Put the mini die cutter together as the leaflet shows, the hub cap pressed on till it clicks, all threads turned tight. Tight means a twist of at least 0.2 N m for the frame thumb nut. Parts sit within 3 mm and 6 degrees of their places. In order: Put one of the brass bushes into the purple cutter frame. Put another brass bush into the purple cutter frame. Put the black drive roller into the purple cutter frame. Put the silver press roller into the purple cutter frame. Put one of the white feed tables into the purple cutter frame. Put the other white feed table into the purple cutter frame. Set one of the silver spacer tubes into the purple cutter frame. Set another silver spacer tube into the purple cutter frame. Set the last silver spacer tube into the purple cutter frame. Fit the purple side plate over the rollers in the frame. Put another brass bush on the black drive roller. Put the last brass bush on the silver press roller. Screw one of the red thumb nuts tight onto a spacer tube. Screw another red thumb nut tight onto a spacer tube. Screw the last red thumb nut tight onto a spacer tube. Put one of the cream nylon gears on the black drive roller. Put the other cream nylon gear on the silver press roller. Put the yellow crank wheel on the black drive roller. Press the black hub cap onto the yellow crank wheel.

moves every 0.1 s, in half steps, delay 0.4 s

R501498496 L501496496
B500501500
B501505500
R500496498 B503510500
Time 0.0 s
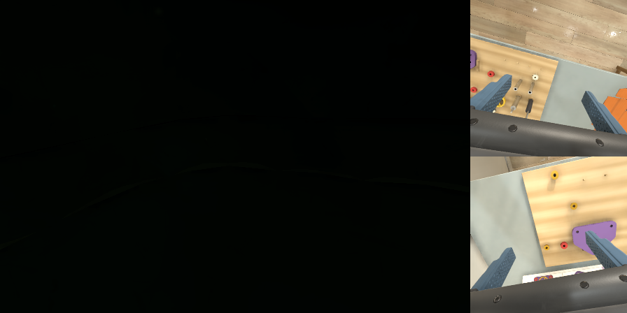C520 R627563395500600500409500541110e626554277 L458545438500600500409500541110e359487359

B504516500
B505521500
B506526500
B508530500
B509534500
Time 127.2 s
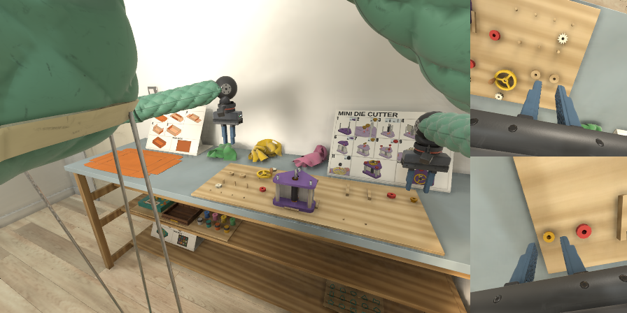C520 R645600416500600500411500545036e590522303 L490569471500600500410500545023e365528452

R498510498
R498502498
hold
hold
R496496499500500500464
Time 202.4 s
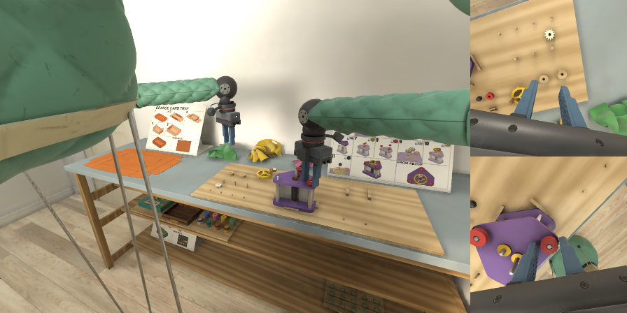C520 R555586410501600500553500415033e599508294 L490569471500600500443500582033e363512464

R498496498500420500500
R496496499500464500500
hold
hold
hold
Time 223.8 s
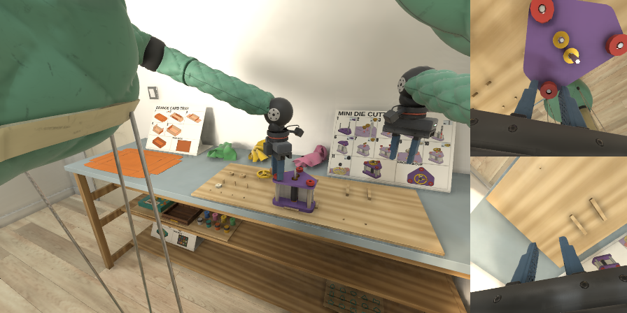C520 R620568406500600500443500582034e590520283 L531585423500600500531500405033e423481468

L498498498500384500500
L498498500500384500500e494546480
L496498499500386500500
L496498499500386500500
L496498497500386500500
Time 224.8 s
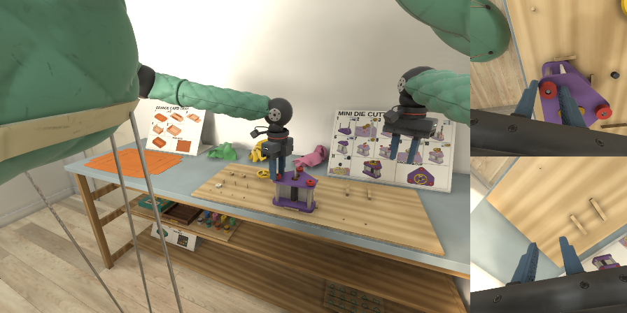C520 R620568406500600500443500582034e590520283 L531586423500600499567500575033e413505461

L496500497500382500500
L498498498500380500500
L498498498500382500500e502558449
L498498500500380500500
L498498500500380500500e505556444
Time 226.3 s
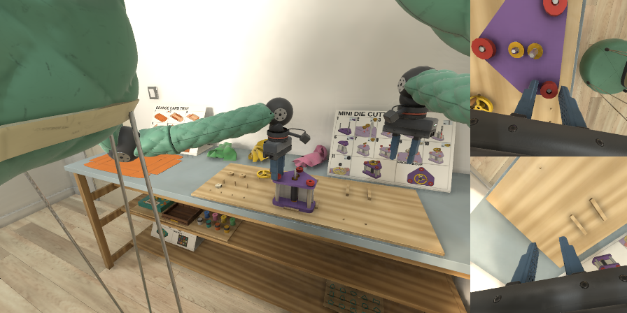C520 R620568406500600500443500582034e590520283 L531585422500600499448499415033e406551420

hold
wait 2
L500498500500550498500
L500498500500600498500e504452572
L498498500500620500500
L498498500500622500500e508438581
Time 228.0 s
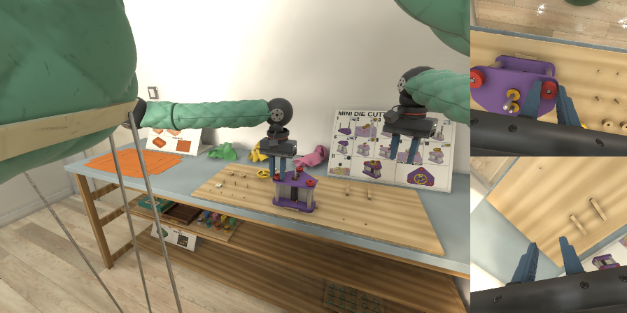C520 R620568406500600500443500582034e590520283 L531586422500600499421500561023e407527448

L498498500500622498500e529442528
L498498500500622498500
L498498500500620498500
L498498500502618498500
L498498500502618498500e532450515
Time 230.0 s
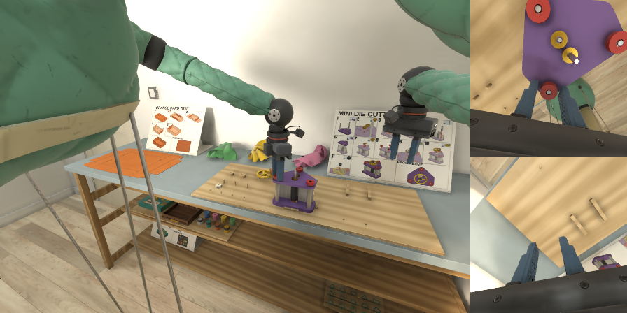C520 R620569406500600500443500582034e590520283 L531586423500600500519500402033e425479468

hold
hold
L496496499500454500500
L496496499500406500500
L496498497500386500500e490544488
L496498499502386500500
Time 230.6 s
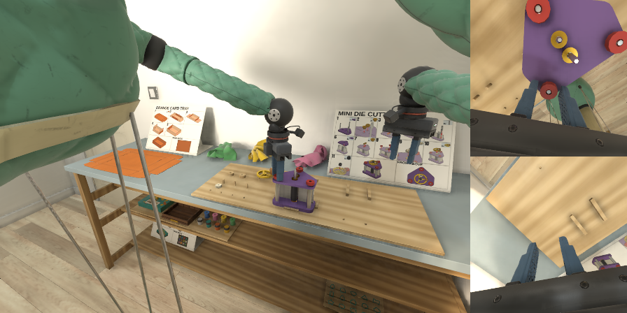C520 R620568406500600500443500582034e590520283 L531586422500600500519500402033e425479468

L496498497500384500500
L498498500500386500500e491546484
L498498498500384500500
L498498500502382500500
L496500499500382500500
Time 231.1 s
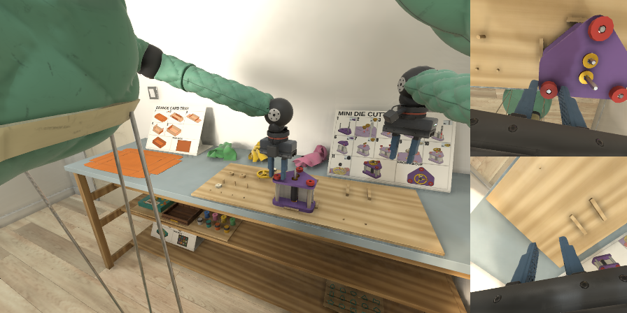C520 R620568406500600500443500582034e590520283 L531586423500600500586500449033e421486467

L496498499500386500500e492548480
L496498497500384500500
L498496498500384500500
L498498498500382500500
L498498500500382500500e494552468
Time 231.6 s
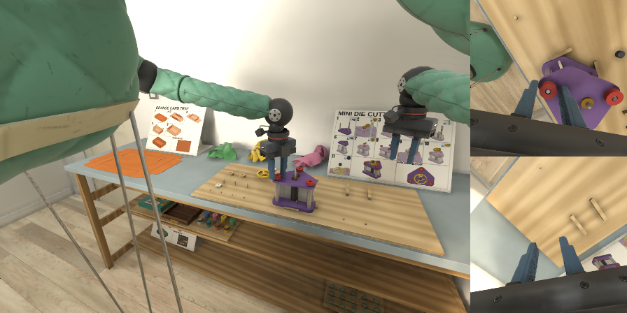C520 R620568406500600500443500582034e590520283 L531586423500600499586500551033e415499464

L498498500500380500500
L496498499502380500500
L496498497502380500500e497558456
L498496498500378500500
L498496500500380500500
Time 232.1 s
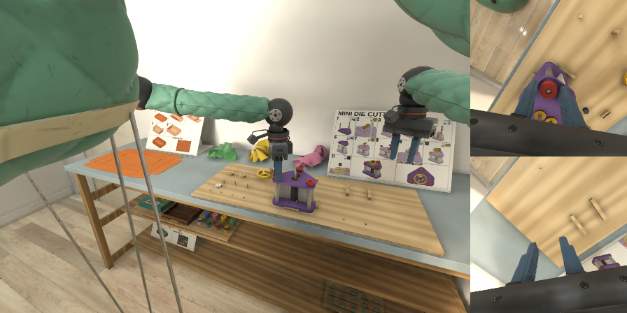C520 R620568406500600500443500582034e590520283 L531586423500600499495501600033e410513458

L496500499500378500500e501558445
L498498498500380500500
L498498498502378500500
L498498498502378500500e507558434
L498498500502380500500
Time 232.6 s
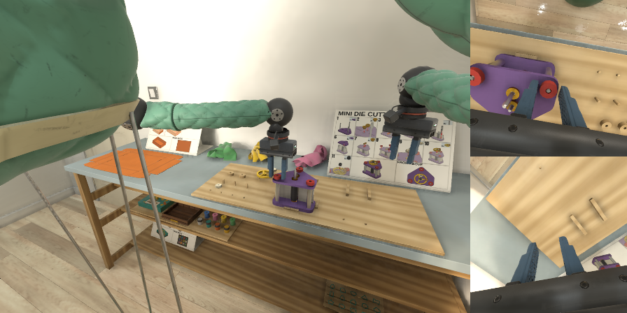C520 R620568406500600500443500582034e590520283 L531586423500600499409500541033e406528446

L498496500502378500500e513552427
L496498497502382500500
L496498499502406498467
L498498498500454498500e514514470
hold
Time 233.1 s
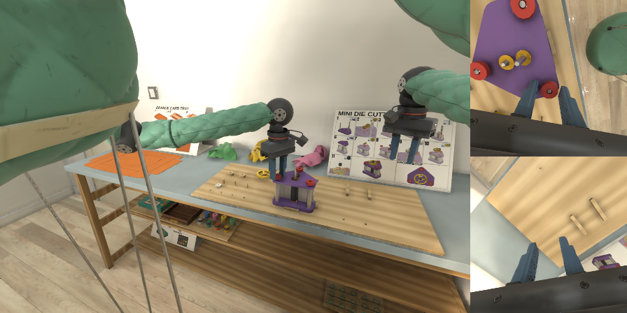C520 R620568406500600500443500582034e590520283 L531586422500600499423499436033e405544430

L498498500
hold
hold
L498498500502550500500
L498498500502600500500e506452571
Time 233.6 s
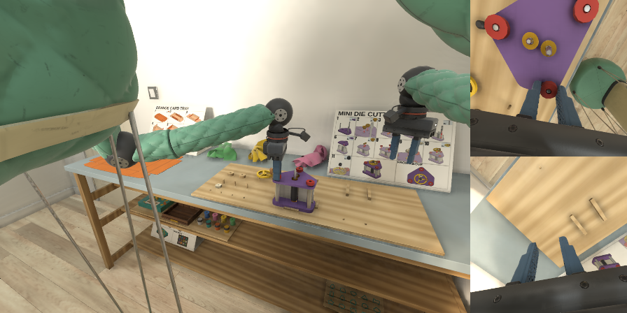C520 R620568406500600500443500582034e590520283 L531586422500600500467500405024e406552417

L498498500500622500500
L498498500500620500500e509438577
L498498500500622498500
L498496500500624498500e512434570
L498496502502624498500
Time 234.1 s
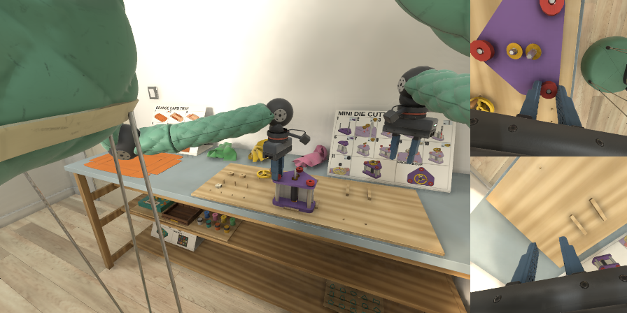C520 R620568406500600500443500582034e590520283 L531586422500600500429500429024e405548424

L498496502502622498500
L498496500500622498500e520434553
L498496500500624498500
L498496500502624498500
L498496500502620498500e527438538
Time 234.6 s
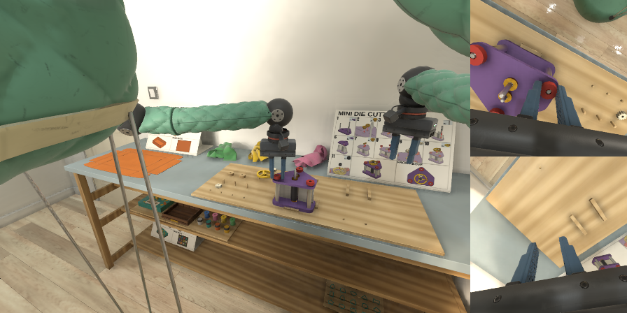C520 R620568406500600500443500582034e590520283 L531586422500600500405500532023e406532443

L498496500500622498500
L498496500500622500500
L498496500500624498500
L498496500500624498500e530442524
L498496500500620498500
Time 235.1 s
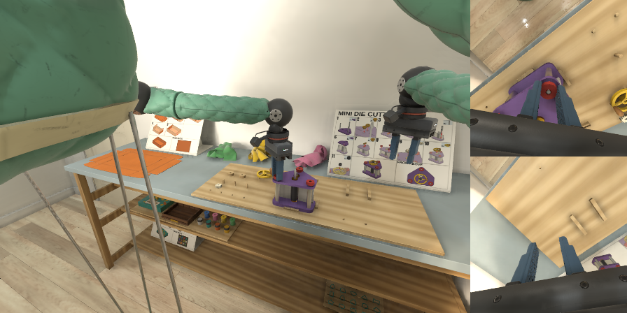C520 R620568406500600500443500582034e590520283 L531586422500600500486500599023e409516455

L498496500502618498500
L498496500502618498500
L498496500502614498500e533452511
L498496500500614498500
L498496500500616498500
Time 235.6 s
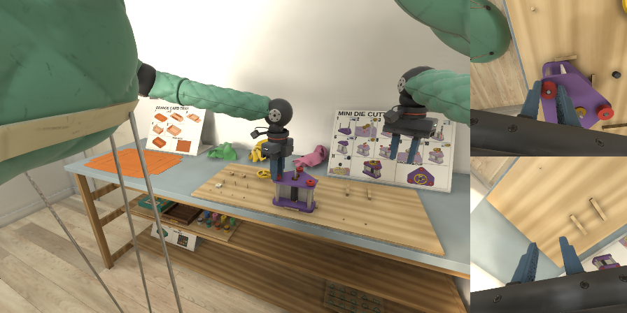C520 R620568406500600500443500582034e590520283 L531586422500600499582500557023e414502463

L498496500500614498500e532460504
L498496500500614498500
L498496500500614498500
L496496499500614498500
L496496499500590498510e523474499
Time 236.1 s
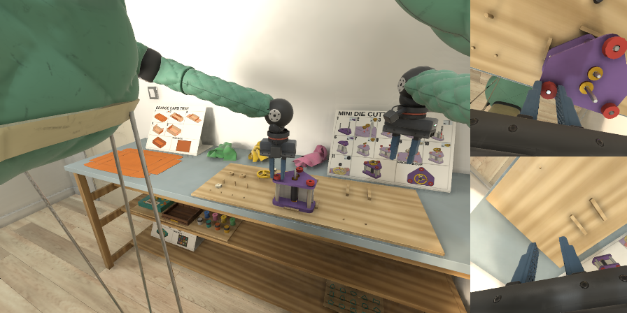C520 R620568406500600500443500582034e590520283 L531586422500600499590500456023e420489466

L496496499500544498500
hold
hold
L498496500500500500500
hold
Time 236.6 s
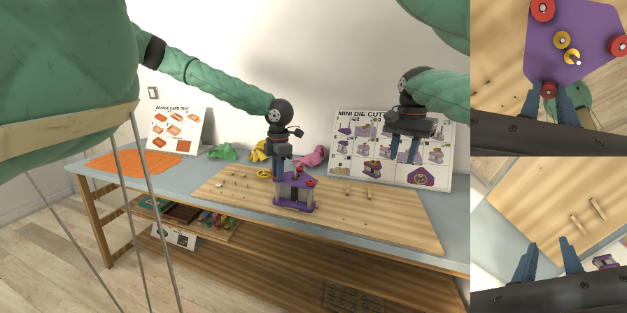C520 R620568406500600500443500582034e590520283 L531586422499600500520500402027e425479468

L498498498
hold
hold
L496496499500452500500
L496496499500404500500
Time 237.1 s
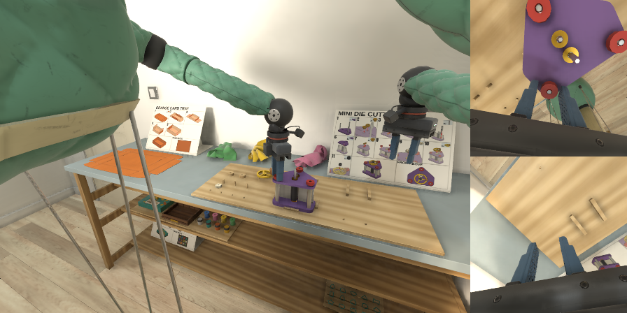C520 R620568406500600500443500582034e590520283 L531586423500600500519500402033e425478468

L496498499500386500500e490544490
L498498500500386500500
L498498498500384500500
L498498498500382500500
L496498497502384500500e493544482
L496498499502384500500
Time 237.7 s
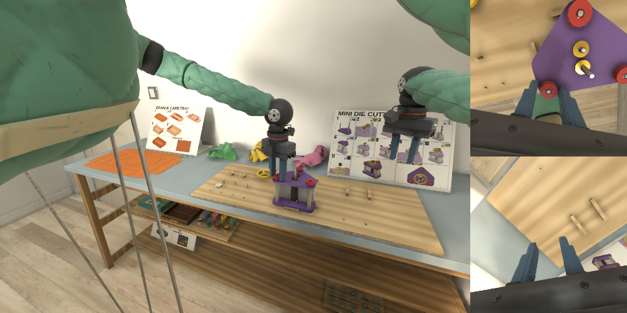C520 R620568406500600500443500582034e590520283 L531586423500600499567500426033e422484468

L498496500500382500500
L496498499500384500500e488552477
L496498499500384500500
L498498498500382500500
L498498498500382500500e494554470
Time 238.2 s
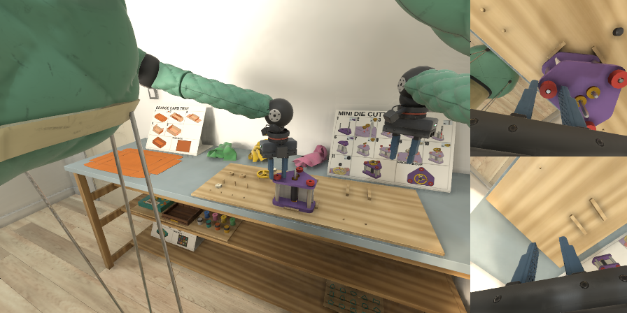C520 R620568406500600500443500582034e590520283 L531586422500600500597500523033e417495465

L498496498500384500500
L496498499500384500500
L496500499500384500500e495554464
L498498500502384500500
L498496500502384500500
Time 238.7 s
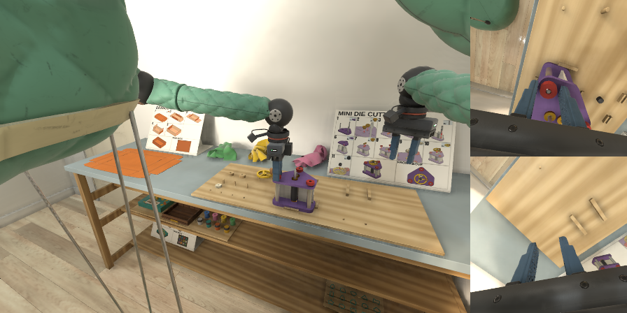C520 R620568406500600500443500582034e590520283 L531586422500600499526500597033e411509459

L496498497500384500500e497556453
L496498497500384500500
L498498498500382500500
L498498498502392500467e505552446
L498498500502432500500
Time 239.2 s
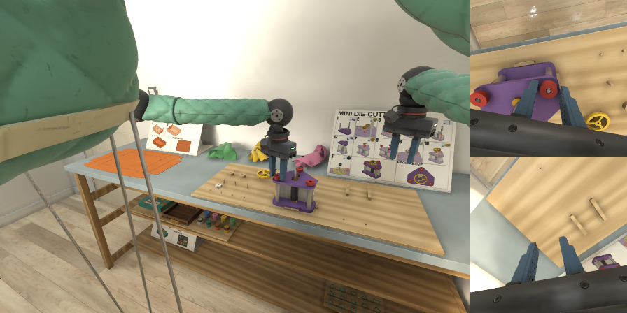C520 R620568406500600500443500582034e590520283 L531586423500600500428500569033e407524450

hold
L496498501500496498500
hold
hold
L498498500502546500500
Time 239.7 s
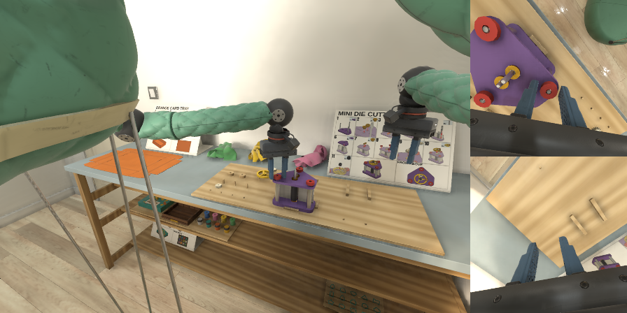C520 R620568406500600500443500582034e590520283 L531586422500600500401500483025e405537438

L498498500502594500500e517448546
L498498500500612500500
L498498500500614500500
L498498500500614498500e521440547
L498498500500616498500
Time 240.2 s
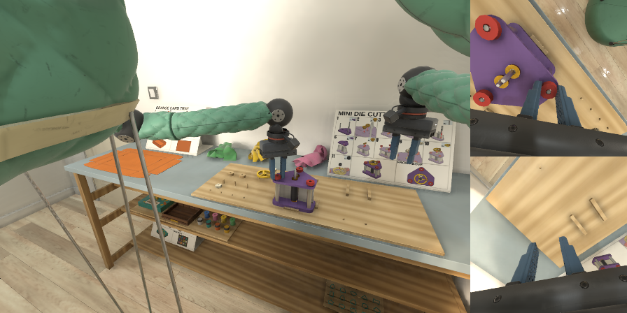C520 R620568406500600500443500582034e590520283 L531586422500600500400500493023e405536439

L498498500502614498500
L498498500502618498500
L498498500500618498500e529440530
L498498500500614500500
L498498500502614500500
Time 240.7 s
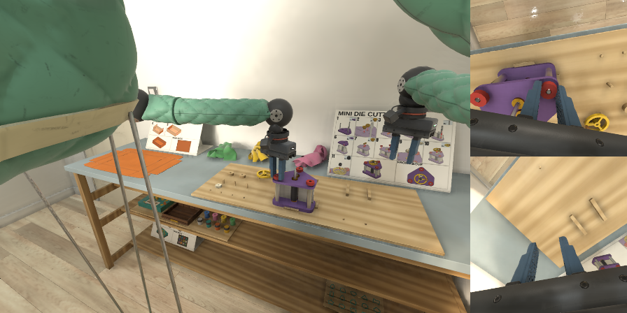C520 R620569406500600500443500582034e590520283 L531586422500600499442501582023e408521452

L498498500502616498500
L498498500500616498500e529448520
L498498500500614498500
L498496500502614498500
L498496498502614498500
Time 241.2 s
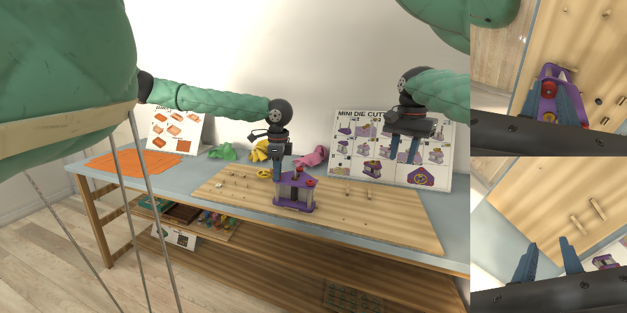C520 R620569406500600500443500582034e590520283 L531586422500600499543501590023e412506460

L498496498500614498500e531456508
L498496500500616498500
L498496500500616498500
L498496500500606498500
L496496499500568498500e523478499
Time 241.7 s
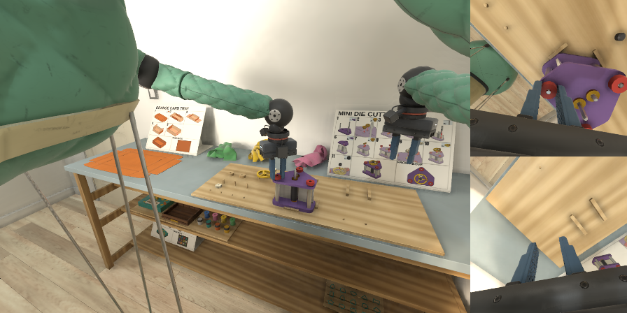C520 R620569406500600500443500582034e590520283 L531586422500600499600500509023e418494465

L496496497500530500500
L496496497
hold
L496496497500502500510
hold
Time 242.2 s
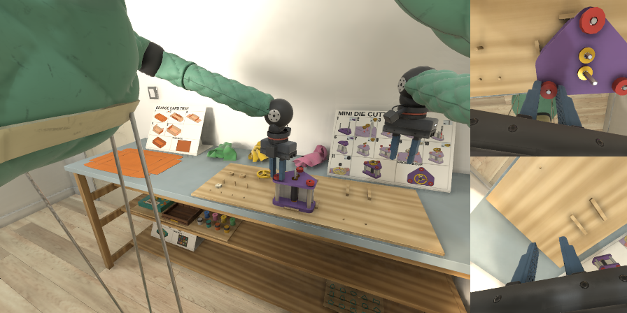C520 R620568406500600500443500582034e590520283 L531586423500600499569500427024e422484468

hold
hold
hold
hold
hold
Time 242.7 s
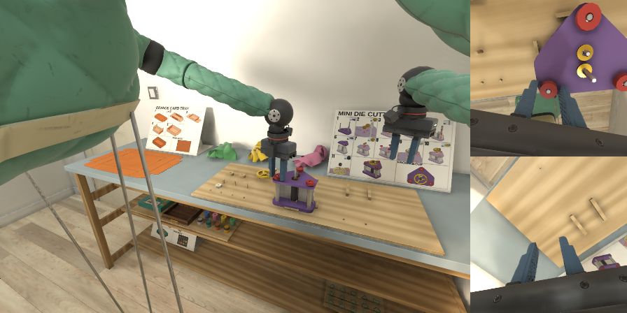C520 R620568406500600500443500582034e590520283 L531586422500600499566500425034e423483468

L498498500500500498466
hold
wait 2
L498496498500502500500
L496496497500516500500
L496496497500532500500
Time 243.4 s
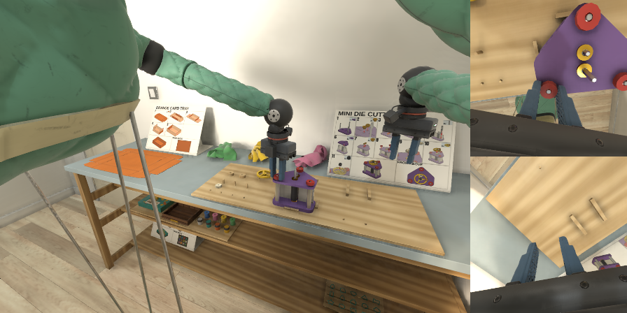C520 R620568406500600500443500582034e590520283 L531586423500600500566499425024e422483468

L498496500500540500500
L498496500500538500500
L498496498500524500500
L498496498500510498500
hold
hold
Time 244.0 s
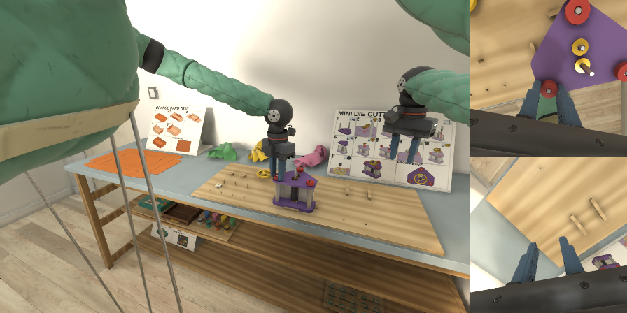C520 R620568406500600500443500582034e590520283 L531586423500600499552500415025e423482468

L498496498500502500510
L498496498500502500509
hold
hold
hold
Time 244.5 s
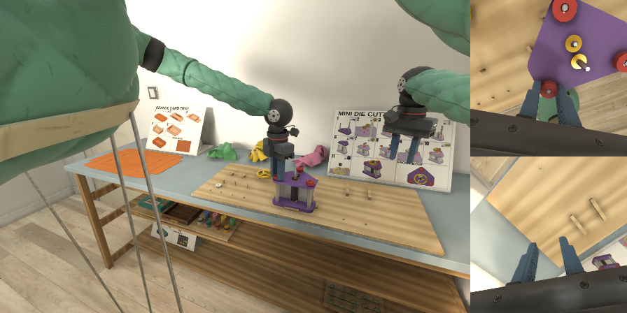C520 R620568406500600500443500582034e590520283 L531586423500600500543500410025e424481468

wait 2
R491476504 L493472503500494500500
R483460515 L488448508500486500500
R465470534500498500500 L474448519500468500500
R447500550 L461466533500448500500e462494517
R433518566500498500500 L448478545500430500500e449502518
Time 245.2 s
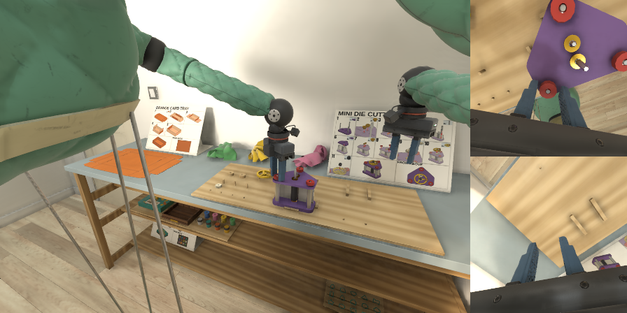C520 R620568406500600500443500582034e590520283 L531586422500600500542500409034e424481468

R426526573500496500500 L443482552500418500500e437510518
R423528576 L438486555500414500500e429516516
R423526576500496498509 L438484555500412500500e428516514
R424526574500496498500 L440486553500412500500e431516510
R424526574500496500500 L441486551500412502500e433514509
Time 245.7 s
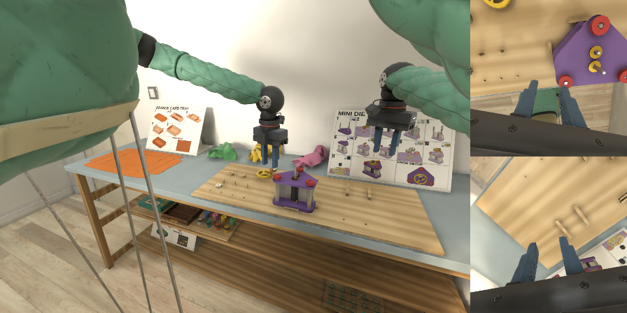C520 R610566417500600500442500581034e588524292 L524576429500600500572500431034e413476473

R423526576502496500500 L438484553500412502500e431514506
R424526574502496500500 L440484553500412500500e432514504
R421528576500496500500 L438484555500410500500e430514502
R421530576500494500500 L438486555500412500500e433514499
R423530576 L438486555500412500500e435514497
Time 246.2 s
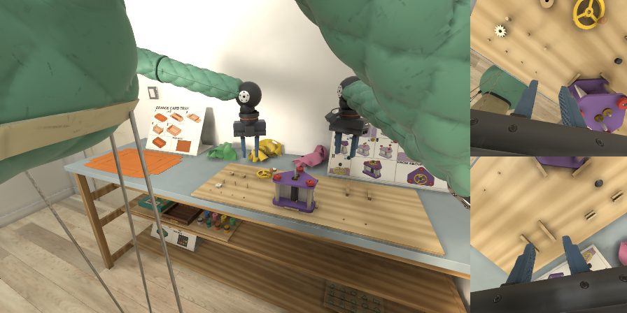C520 R590574438500600500439500579043e579533312 L508573444500600500600500505034e392479478

R426532575502496498500 L438488553500412500500e438514495
R426536573502496498500 L440492553500412502500e440514494
R428534573500496500500 L440492553500414502500
R426538573500496500500 L440494553500412500500
R426538573502496500500 L440496553502412500500
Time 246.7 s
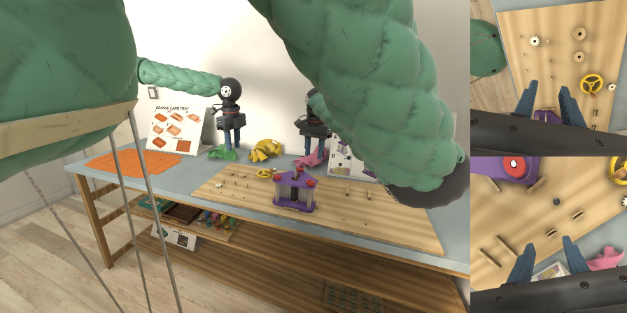C520 R570583459500600500436500576043e568539332 L492570459501600500565500576034e371482479

R429540569502496500500 L441498551500416500500e451512488
R434536564502496498500 L445498548500422500500e457508489
R449528551 L458498536500438500500e471508492
R465518534500498500500 L473500523500458500500
R482508517 L487496512502476500500
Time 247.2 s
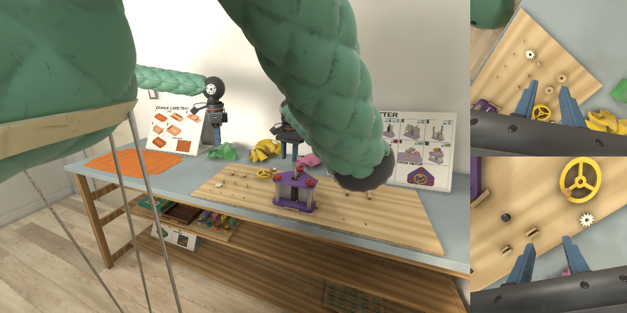C520 R551594478500600500433500574043e554542351 L477569474500600500490500599034e353485476

hold
R503498496
hold
hold
hold
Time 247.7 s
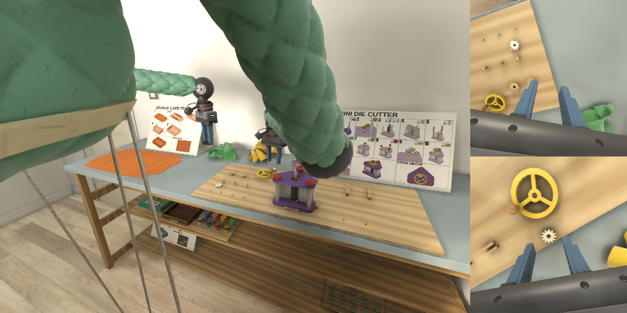C520 R538601491500600500431500572043e545542363 L467569483501600500443501582034e344486474

R500498498 L500498498
R503498496
L503498496
hold
hold
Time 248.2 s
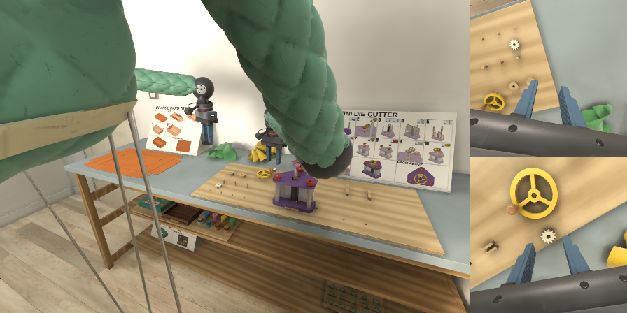C520 R539601491500600500431500572043e544542363 L467569483500600500443500582034e343486474

hold
R498514498
R498530498
R499536496500498500500
R501528496
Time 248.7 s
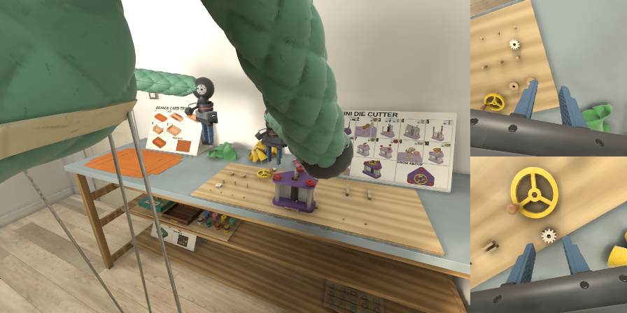C520 R539601491500600500431500572043e545542363 L467569483500600500443500582034e344486474

R500520498
R500512498
R501506496
hold
R500498498
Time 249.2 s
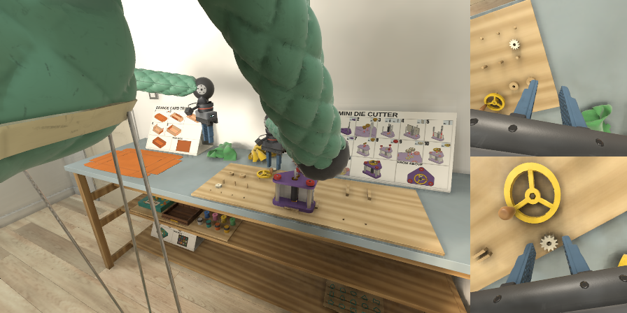C520 R539608491500600500430500572043e543543363 L467569483500600500443500582034e344486474

R500498498502500500460
R500496498502500500460
R500496498500500500460
R500496498500500500463
hold
hold
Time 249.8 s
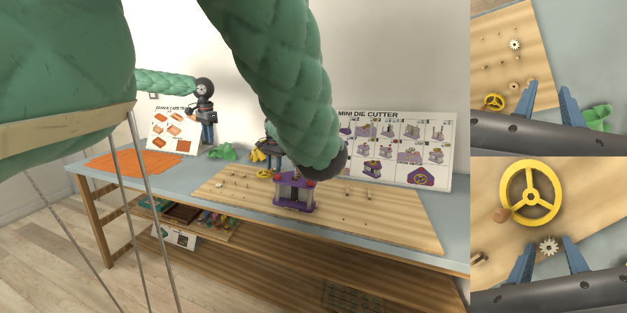C520 R539610491500600500430500572043e542543363 L467569483500600500443500582034e344486474

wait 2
R502472492
R502446482500496500500e518486502
R506438458500488500500
R509442436500482500500
R510444418500478502500
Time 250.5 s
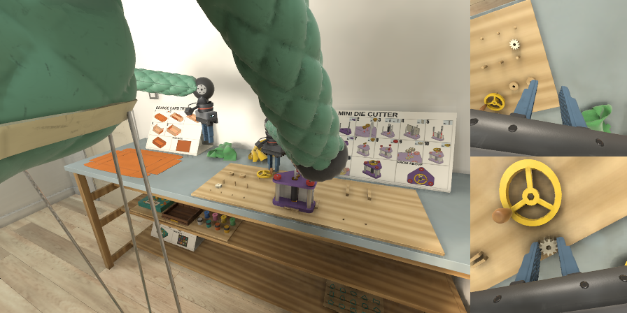C520 R539610491500600500430500572026e542543363 L467569483500600500443500582034e344486474

R510446412498474502500
R510450410498474500500
R508452410498474500500
R509450406498474502500
R509450406498474502500
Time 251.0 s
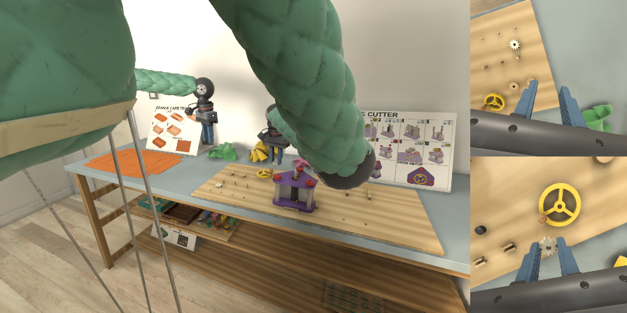C520 R540596479500600501422500563026e552544351 L467569483500600500443500582034e344486474

R511452408500474502500e552478437
R509454408500472500500
R509454404498472500500
R507458404498472502500
R508462410498474502500
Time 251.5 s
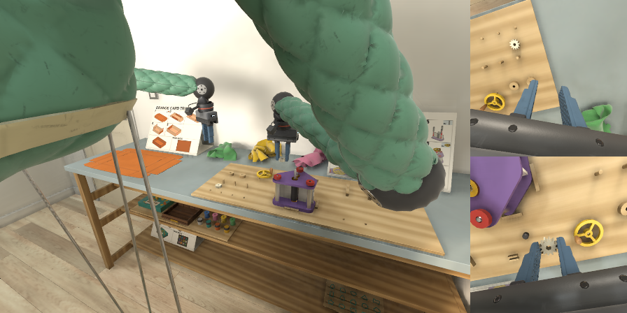C520 R542583456500600501410500543026e565542331 L467569483500600500443500582034e344486474

R507468418498476500500
R505474434500480500500
R504482452500486502500
R501488474
R500494490
